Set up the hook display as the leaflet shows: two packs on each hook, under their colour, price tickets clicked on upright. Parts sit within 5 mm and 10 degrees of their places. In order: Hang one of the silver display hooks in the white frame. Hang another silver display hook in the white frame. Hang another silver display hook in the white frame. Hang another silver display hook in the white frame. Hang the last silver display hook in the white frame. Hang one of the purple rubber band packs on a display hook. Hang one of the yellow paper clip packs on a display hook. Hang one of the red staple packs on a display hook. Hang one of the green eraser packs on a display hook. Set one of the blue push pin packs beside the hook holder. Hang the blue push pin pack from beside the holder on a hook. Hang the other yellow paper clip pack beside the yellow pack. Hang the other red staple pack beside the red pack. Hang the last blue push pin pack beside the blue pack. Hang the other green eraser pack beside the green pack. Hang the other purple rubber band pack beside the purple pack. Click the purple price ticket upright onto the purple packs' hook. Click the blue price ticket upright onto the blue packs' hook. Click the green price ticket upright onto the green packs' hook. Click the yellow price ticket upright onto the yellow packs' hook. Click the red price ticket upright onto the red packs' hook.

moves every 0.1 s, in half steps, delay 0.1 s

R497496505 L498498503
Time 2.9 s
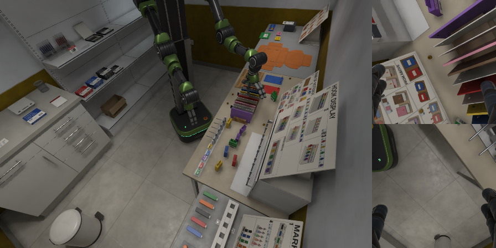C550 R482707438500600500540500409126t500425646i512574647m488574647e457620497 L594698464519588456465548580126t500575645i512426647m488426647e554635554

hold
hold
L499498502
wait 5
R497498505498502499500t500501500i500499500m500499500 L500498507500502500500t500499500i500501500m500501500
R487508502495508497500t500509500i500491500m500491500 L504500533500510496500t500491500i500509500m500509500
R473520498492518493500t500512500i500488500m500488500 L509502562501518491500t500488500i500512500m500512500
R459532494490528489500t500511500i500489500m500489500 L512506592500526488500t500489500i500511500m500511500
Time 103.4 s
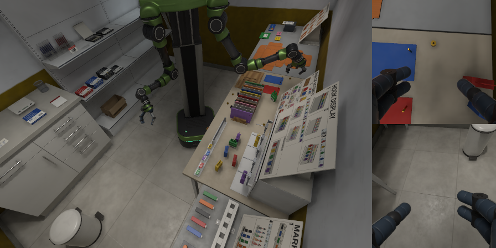C550 R392751469481577439404500529064t500459645i512540646m488540646e444709572 L694715535521592535585501447064t500541645i512460647m488460647e591696550

L577520423499504497500
L560514436499506497500
L543510452
L524504472
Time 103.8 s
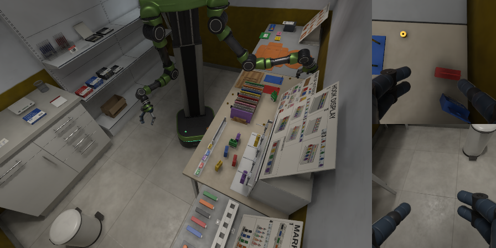C550 R392751469481577439404499529064t500459645i512540646m488540646e444709572 L708719522521591535584501445064t500541645i512460647m488460647e602685542

hold
hold
hold
L497498501498500499500
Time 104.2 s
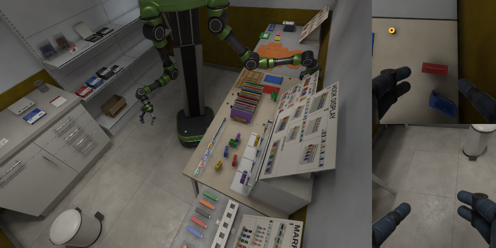C550 R392751469481577439404499529064t500459645i512540646m488540646e444709572 L711720518522591534583501444064t500541645i512460647m488460647e604682540

hold
L499500502498502499500
L501498503498508499500
L500498504500510500500
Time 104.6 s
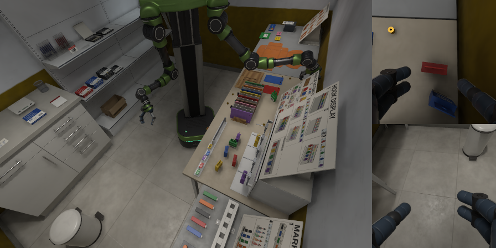C550 R392751469481577439404499529064t500459645i512540646m488540646e444709572 L711720518523591533582500443064t500541645i512460647m488460647e604683541

L500496504500508500500
hold
hold
hold
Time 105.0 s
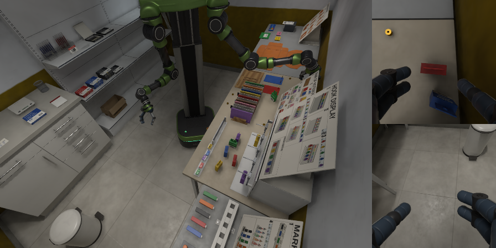C550 R392751469481577439404499529064t500459645i512540646m488540646e444709572 L711720518524591532580500440064t500541645i512460647m488460647e604683541

hold
hold
L496496502
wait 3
L502522508
L506548513
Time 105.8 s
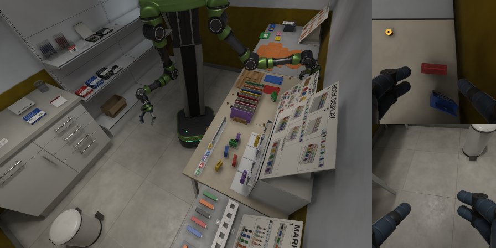C550 R392751469481577439404499529064t500459645i512540646m488540646e444709572 L711720519524591532580500440064t500541645i512460647m488460647e604683541

L509566520
L512566519501502498500
L510554518
L508540514
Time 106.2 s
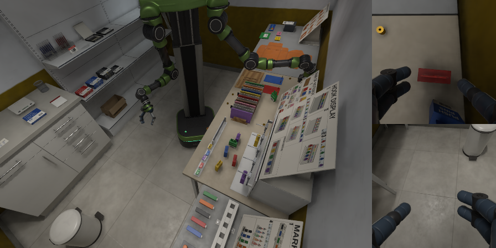C550 R392751469481577439404499529064t500459645i512540646m488540646e444709572 L713731521525591533580500440064t500541645i512460647m488460647e604684543

L505522510500500500500
hold
hold
hold
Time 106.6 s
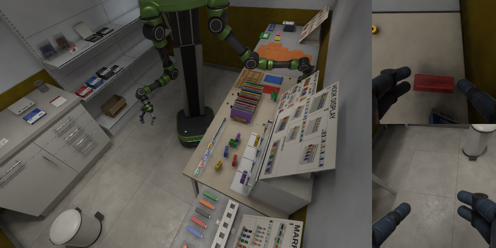C550 R392751469481577439404499529064t500459645i512540646m488540646e444709572 L714735523525591533580500440064t500541645i512460647m488460647e605683543

L496498502
hold
hold
Lt500495500i500505500m500505499
hold
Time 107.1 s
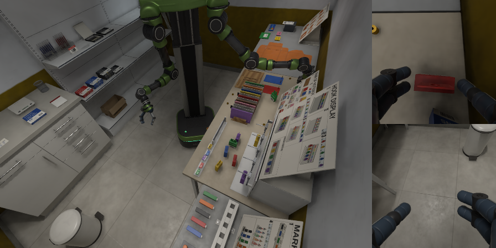C550 R392751469481577439404499529064t500459645i512540646m488540646e444709572 L714735523525591533580500440064t500541645i512460647m488460647e605683543

Lt500495500i500505500m500505500
Lt500495500i500505500m500505500
Lt500495500i500505500m500505500
Lt500495500i500505500m500505500
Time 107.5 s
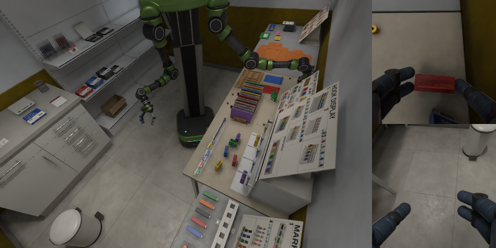C550 R392751469481577439404499529064t500459645i512540646m488540646e444709572 L714735523525591533580500440052t500535645i512466647m488466647e605683543

Lt500495500i500505500m500505500
Lt500499500i500501500m500501500
Lt500494499i500505499m500505499
Lt500487497i500510498m500509498
Lt500483495i500513497m500513497
hold
L499486502t500484496i500514497m500514497
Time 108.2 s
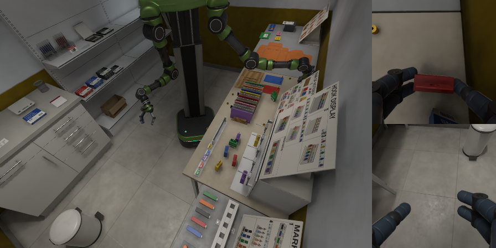C550 R392751469481577439404499529064t500459645i512540646m488540646e444709572 L714735523525591533580500440044t500530645i512469647m488469646e605683543

L499464502
L499434502500502500500
L497404501500506500500
L492382505500510500500
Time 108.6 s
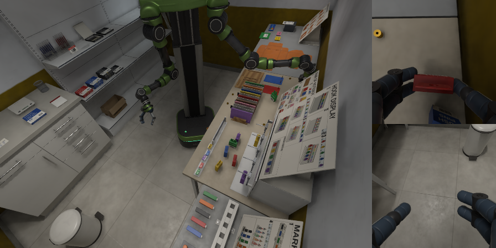C550 R392751469481577439404499529064t500459645i512540646m488540646e444709572 L714729523525591533579500439044t500530645i512469647m488469646e605683543

L481368512500516500500
L459378525500522500500
L431400540500526500500
L403434556500528500500
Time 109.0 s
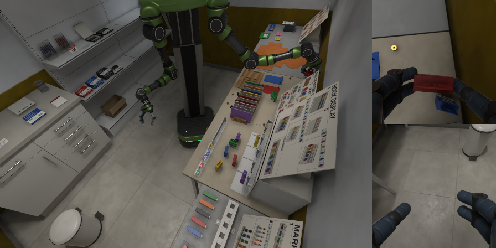C550 R392751469481577439404499529064t500459645i512540646m488540646e444709572 L711708525529591530573500432044t500530645i512469647m488469646e604684545

L384464568501526503500
L374486573501524503500
L370496576501522503500
L369500577501522503500
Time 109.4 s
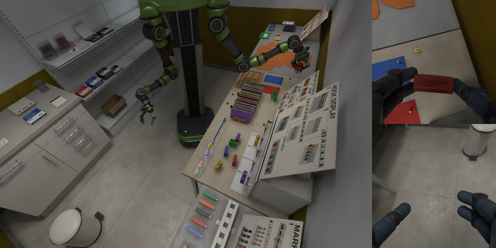C550 R392751469481577439404499529064t500459645i512540646m488540646e444709572 L692702535533591525562499421044t500530645i512469647m488469646e593694552

L369500577502522501500
L368500574502524501500
L366500571499524502500
L364500551499526502500
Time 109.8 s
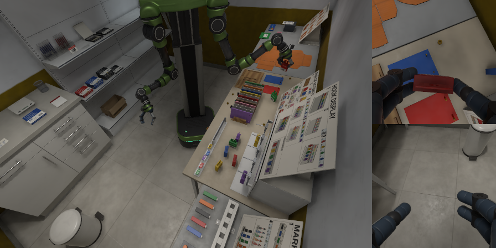C550 R392751469481577439404499529064t500459645i512540646m488540646e444709572 L671702548536591521550500414044t500530645i512469647m488469646e577704560

L363502522501528503500
L374502477501530503500
L394502431501530503500
L417502394501528503500
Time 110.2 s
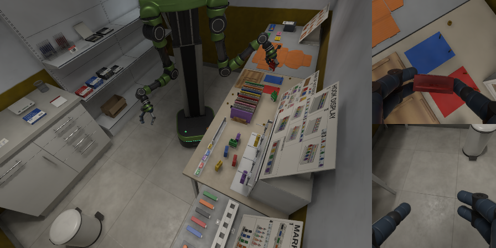C550 R392751469481577439404500529064t500459645i512540646m488540646e444709572 L649702550539591514535500406044t500530645i512469647m488469646e559709564

L435502372501524503500
L444502365499524502500
L449500364499524502500
L449500364499524502500
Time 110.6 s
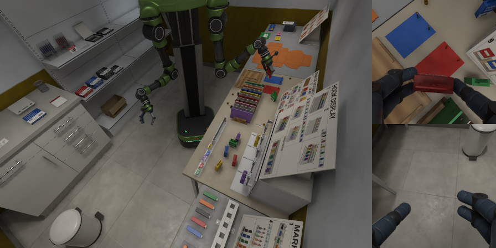C550 R392751469481577439404499529064t500459645i512540646m488540646e444709572 L638702529540591509521501402044t500530645i512469647m488469646e552710562

L449500364499522502500
L449500364497522501500
L449500364497524501500
L449498364497524501500
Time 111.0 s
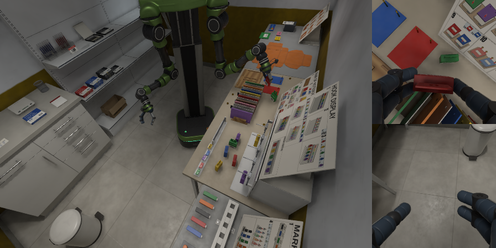C550 R392751469481577439404499529064t500459645i512540646m488540646e444709572 L629702506541591504508501400044t500530645i512469647m488469646e553710558

L451498365498524499500
L451498365498524499500
L451498365497524501500
L450500367499524502500
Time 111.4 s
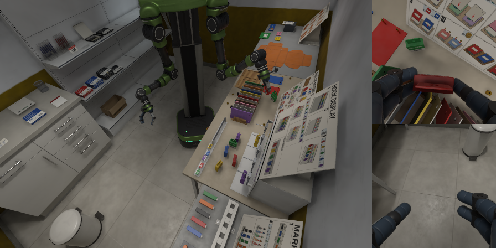C550 R392751469481577439404499529064t500459645i512540646m488540646e444709572 L621702482541591498494501400044t500530645i512469647m488469646e556708550

L448500366499524502500
L444502368499524502500
L439502369497524501500
L430508376497524501500
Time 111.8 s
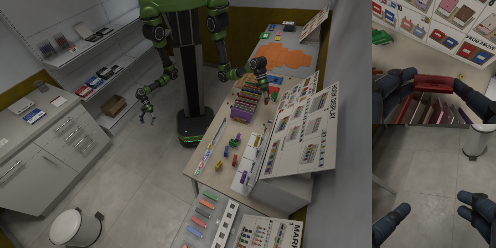C550 R392751469481577439404499529064t500459645i512540646m488540646e444709572 L612703459540591493481501402044t500530645i512469647m488469646e558706539

L421512384498524499500
L410520394498524499500
L400524402498524499500
L393530410499524502500
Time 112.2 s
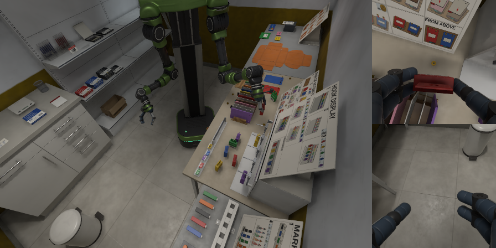C550 R392751469481577439404499529064t500459645i512540646m488540646e444709572 L598705439539591488467501405044t500530645i512469647m488469646e556703530

L389532414499524502500
L402534415499522502500
L426534413497520501500
L465532423497516501500
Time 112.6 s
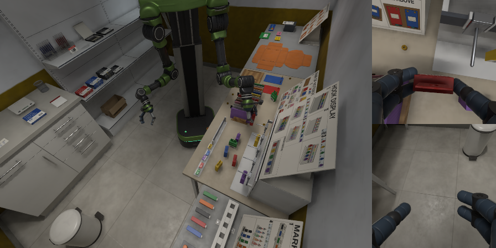C550 R392751469481577439404500529064t500459645i512540646m488540646e444709572 L581711424537591483455501411044t500530645i512469647m488469646e552701524

L500524439497512501500
L520516463
L519506484
hold
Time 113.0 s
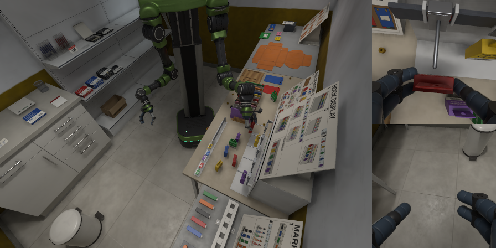C550 R392751469481577439404500529064t500459645i512540646m488540646e444709572 L579716414535591480450501414044t500530645i512469647m488469646e552698518

hold
hold
L499498502
hold
hold
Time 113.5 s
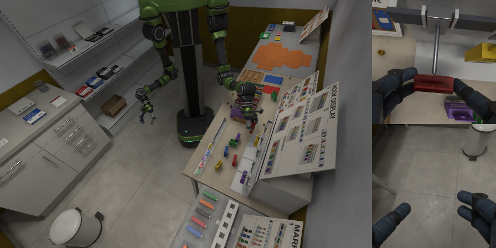C550 R392751469481577439404500529064t500459645i512540646m488540646e444709572 L580716413535591479450500414044t500530645i512469647m488469646e552697518

hold
L502498501
hold
Lt500485497i500515496
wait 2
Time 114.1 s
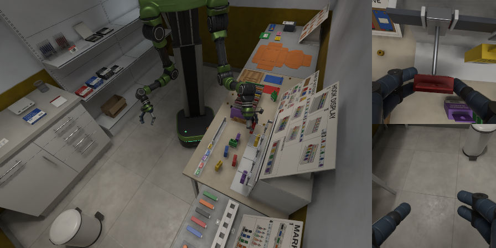C550 R392751469481577439404500529064t500459645i512540646m488540646e444709572 L580716413535591479450500414044t500531645i512469647m488469646e552697518

L504498500503500499500
L511496497504500498500
L518494494
L521496492
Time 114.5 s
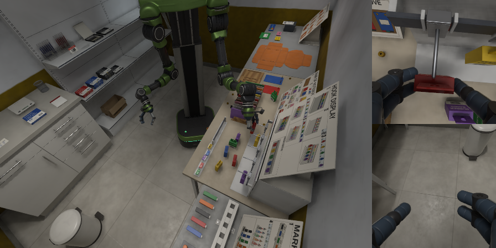C550 R392751469481577439404500529064t500459645i512540646m488540646e444709572 L581715413536591481449502414044t500531645i512470646m488470646e553697517

L526496488
L530496485
L531496484
L531496484
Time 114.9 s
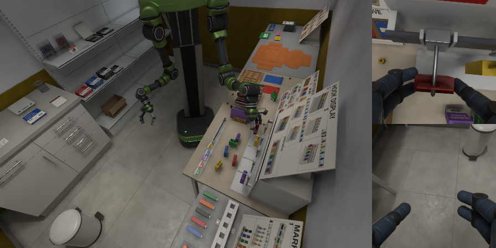C550 R392751469481577439404500529064t500459645i512540646m488540646e444709572 L586715410536591481450502414044t500531645i512470646m488470646e554695515

L527498486
L521500492
L512502496
hold
